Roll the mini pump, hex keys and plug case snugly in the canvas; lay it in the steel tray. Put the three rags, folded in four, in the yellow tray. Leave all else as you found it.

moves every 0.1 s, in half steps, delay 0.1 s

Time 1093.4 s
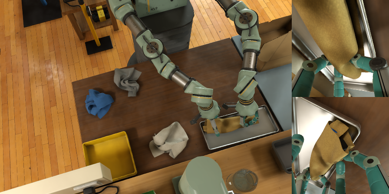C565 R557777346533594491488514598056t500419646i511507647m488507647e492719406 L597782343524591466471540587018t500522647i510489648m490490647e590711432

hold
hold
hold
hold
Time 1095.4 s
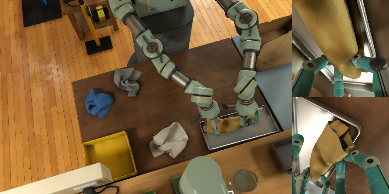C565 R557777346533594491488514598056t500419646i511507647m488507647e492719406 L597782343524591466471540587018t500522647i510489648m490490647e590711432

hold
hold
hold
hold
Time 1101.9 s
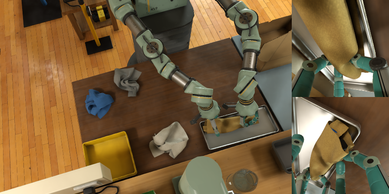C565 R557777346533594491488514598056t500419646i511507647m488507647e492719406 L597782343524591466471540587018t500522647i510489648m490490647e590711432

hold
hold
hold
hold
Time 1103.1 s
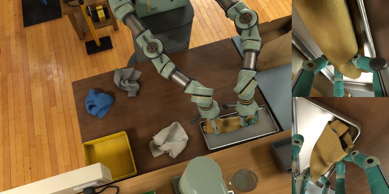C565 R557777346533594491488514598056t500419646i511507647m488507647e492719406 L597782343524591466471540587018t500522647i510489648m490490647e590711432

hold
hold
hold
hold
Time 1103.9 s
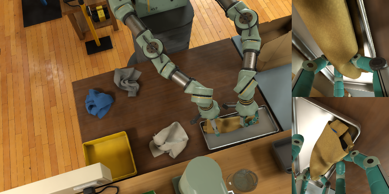C565 R557777346533594491488514598056t500419646i511507647m488507647e492719406 L597782343524591466471540587018t500522647i510489648m490490647e590711432

hold
hold
hold
hold
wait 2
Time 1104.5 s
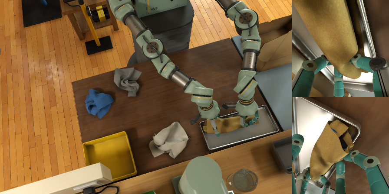C565 R557777346533594491488514598056t500419646i511507647m488507647e492719406 L597782343524591466471540587018t500522647i510489648m490490647e590711432

hold
hold
hold
hold
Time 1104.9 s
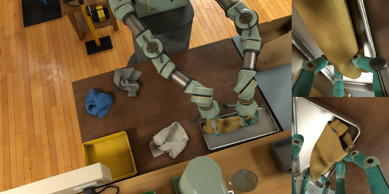C565 R557777346533594491488514598056t500419646i511507647m488507647e492719406 L597782343524591466471540587018t500522647i510489648m490490647e590711432

hold
hold
hold
hold
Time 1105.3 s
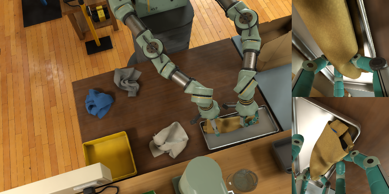C565 R557777346533594491488514598056t500419646i511507647m488507647e492719406 L597782343524591466471540587018t500522647i510489648m490490647e590711432

hold
hold
hold
hold
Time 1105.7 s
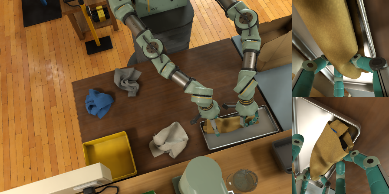C565 R557777346533594491488514598056t500419646i511507647m488507647e492719406 L597782343524591466471540587018t500522647i510489648m490490647e590711432

hold
hold
hold
hold
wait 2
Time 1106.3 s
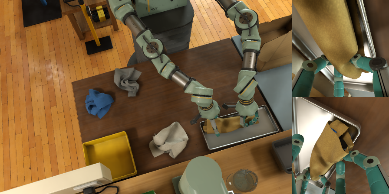C565 R557777346533594491488514598056t500419646i511507647m488507647e492719406 L597782343524591466471540587018t500522647i510489648m490490647e590711432

hold
hold
hold
hold
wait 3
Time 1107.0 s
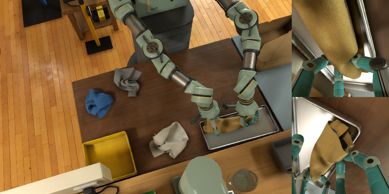C565 R557777346533594491488514598056t500419646i511507647m488507647e492719406 L597782343524591466471540587018t500522647i510489648m490490647e590711432

hold
hold
hold
hold
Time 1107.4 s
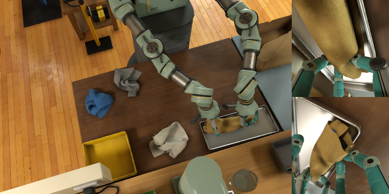C565 R557777346533594491488514598056t500419646i511507647m488507647e492719406 L597782343524591466471540587018t500522647i510489648m490490647e590711432

hold
hold
hold
hold
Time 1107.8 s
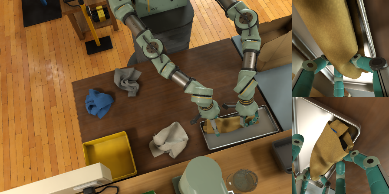C565 R557777346533594491488514598056t500419646i511507647m488507647e492719406 L597782343524591466471540587018t500522647i510489648m490490647e590711432

hold
hold
hold
hold
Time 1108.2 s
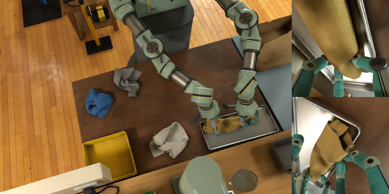C565 R557777346533594491488514598056t500419646i511507647m488507647e492719406 L597782343524591466471540587018t500522647i510489648m490490647e590711432

hold
R495498503498500500500
R496498501496498499500
R498498500494498499500
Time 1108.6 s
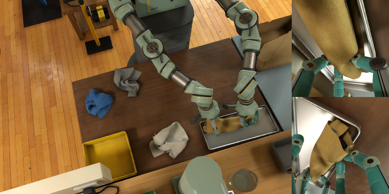C565 R557777346533594491488514598056t500419646i511507647m488507647e492719406 L597782343524591466471540587018t500522647i510489648m490490647e590711432

R498498498494496499500
R496500497492496499500
R498500498492496499500
R498502500492496501500
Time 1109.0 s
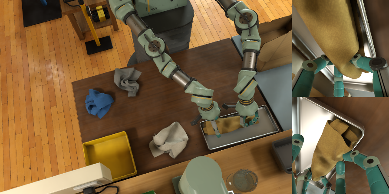C565 R558777345534594489486517598056t500419646i511507647m488507647e494719407 L597782343524591466471540587018t500522647i510489648m490490647e590711432

R498504500492496501500
R498504502491496503500
R498504502489496502500
R498506502489496502500
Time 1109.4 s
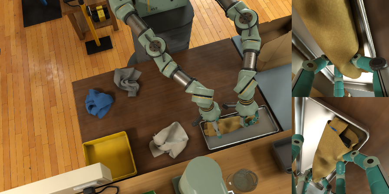C565 R558778343533593486484521596056t500419646i511507647m488507647e494719407 L597782343524591466471540587018t500522647i510489648m490490647e590711432

R496506499489498502500
R496504499491498503500
R498504500491498503500
R500504500489496502500
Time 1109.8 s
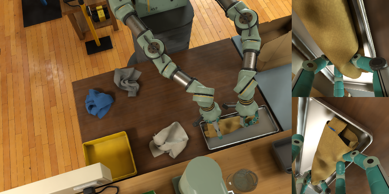C565 R559780342532593481482525595056t500419646i511507647m488507647e493721406 L597782343524591466471540587018t500522647i510489648m490490647e590711432

R500504500489496502500
R498504500489496502500
R498504500491498503500
R498502502494498501500
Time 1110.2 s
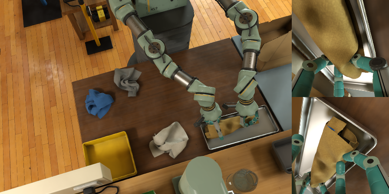C565 R560781341531592477480530593056t500419646i511507647m488507647e493721407 L597782343524591466471540587018t500522647i510489648m490490647e590711431

hold
hold
hold
hold
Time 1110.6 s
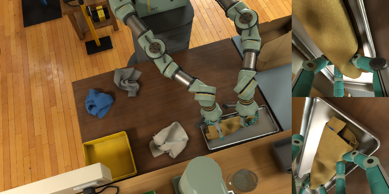C565 R560781340531592475479532592056t500419646i511507647m488507647e493722407 L597782343524591466471540587018t500522647i510489648m490490647e590711431

hold
hold
hold
hold
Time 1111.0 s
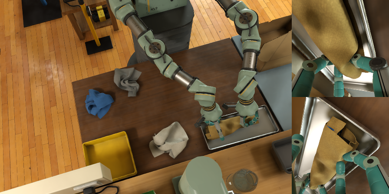C565 R560781340531592475479532592056t500419646i511507647m488507647e493722407 L597782343524591466471540587018t500522647i510489648m490490647e590711431

hold
hold
hold
hold
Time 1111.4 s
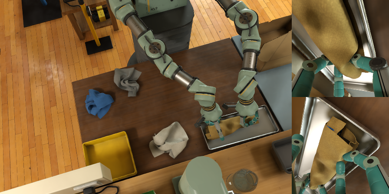C565 R560781340531592475479532592056t500419646i511507647m488507647e493722407 L597782343524591466471540587018t500522647i510489648m490490647e590711432

hold
hold
hold
hold
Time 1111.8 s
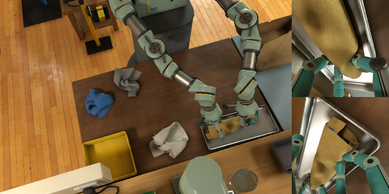C565 R560781340531592475479532592056t500419646i511507647m488507647e493722407 L597782343524591466471540587018t500522647i510489648m490490647e590711432

hold
hold
hold
hold
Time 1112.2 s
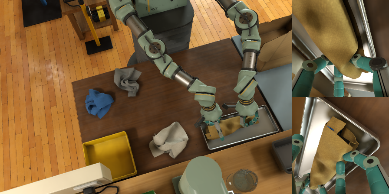C565 R560781340531592475479532592056t500419646i511507647m488507647e493722407 L597782343524591466471540587018t500522647i510489648m490490647e590711432

hold
hold
hold
hold
hold
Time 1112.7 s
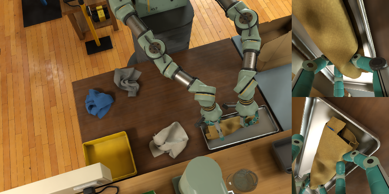C565 R560781340531592475479532592056t500419646i511507647m488507647e493722407 L597782343524591466471540587018t500522647i510489648m490490647e590711431

hold
hold
hold
hold
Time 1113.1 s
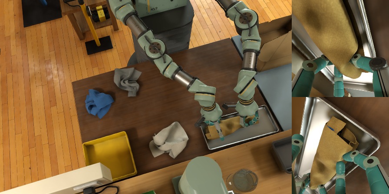C565 R560781340531592475479532592056t500419646i511507647m488507647e493722407 L597782343524591466471540587018t500522647i510489648m490490647e590711431

hold
hold
hold
hold
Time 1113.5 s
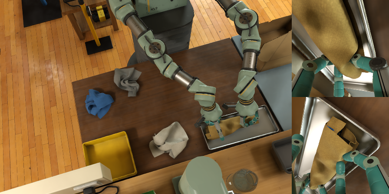C565 R560781340531592475479532592056t500419646i511507647m488507647e493722407 L597782343524591466471540587018t500522647i510489648m490490647e590711432

hold
hold
hold
hold
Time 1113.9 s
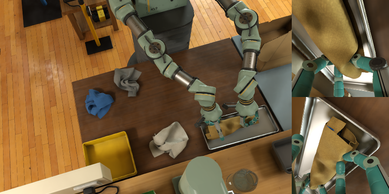C565 R560781340531592475479532592056t500419646i511507647m488507647e493722407 L597782343524591466471540587018t500522647i510489648m490490647e590711432

hold
hold
hold
hold
hold
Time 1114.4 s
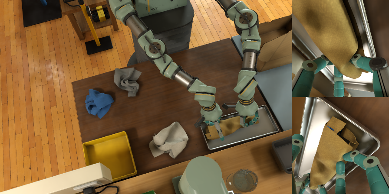C565 R560781340531592475479532592056t500419646i511507647m488507647e493722407 L597782343524591466471540587018t500522647i510489648m490490647e590711432

hold
hold
hold
hold
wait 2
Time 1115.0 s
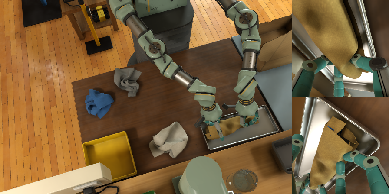C565 R560781340531592475479532592056t500419646i511507647m488507647e493722407 L597782343524591466471540587018t500522647i510489648m490490647e590711432

hold
hold
hold
hold
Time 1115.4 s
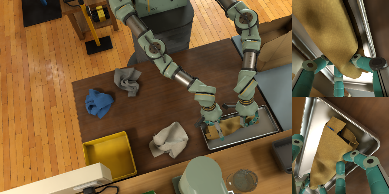C565 R560781340531592475479532592056t500419646i511507647m488507647e493722407 L597782343524591466471540587018t500522647i510489648m490490647e590711432

hold
hold
hold
hold
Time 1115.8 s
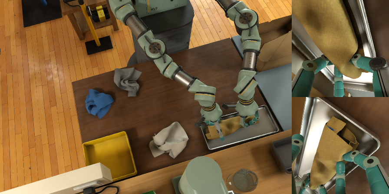C565 R560781340531592475479532592056t500419646i511507647m488507647e493722407 L597782343524591466471540587018t500522647i510489648m490490647e590711432

hold
hold
hold
hold
